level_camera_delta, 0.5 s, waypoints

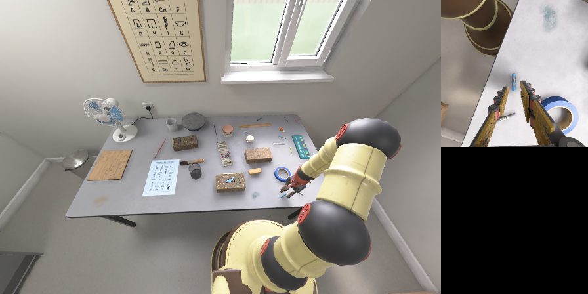R 428 942 339, 0 100 0, -49 0 87, 30. Base. Head -3 53. Camera 993, 0 80 60, 100 0 0

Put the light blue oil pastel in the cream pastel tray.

R492529493500507500477 B500500500
